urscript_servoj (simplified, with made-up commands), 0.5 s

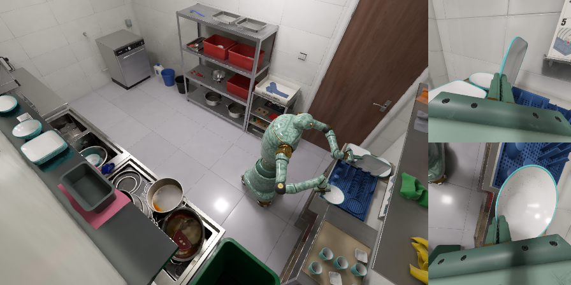R joints 64 77 -39 120 117 -100 137, 479 -350 986, 35 19 -92, 85 34 40, 2. L joints 81 26 -87 92 12 -103 -61, 705 169 1002, 94 33 2, 33 -94 -14, 3. Torso joints 253. Base. Camera 98 -1433 2499, -31 56 -76, 87 49 1
right: servoj([1.1163, 1.3522, -0.6799, 2.0961, 2.0404, -1.7408, 2.3985])
right: rq_move(249)
left: servoj([1.4173, 0.4504, -1.5109, 1.6015, 0.2136, -1.7993, -1.0607])
left: rq_move(249)
set_torso([0.253])
set_base([0.000, 0.000, 0.0000])

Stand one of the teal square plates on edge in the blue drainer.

right: servoj([1.1147, 1.3549, -0.6780, 2.0995, 2.0384, -1.7351, 2.3974])
right: rq_move(255)
left: servoj([1.3120, 0.4492, -1.5341, 1.5090, 0.0656, -1.7135, -0.8717])
left: rq_move(255)
set_base([0.000, 0.000, 0.0001])
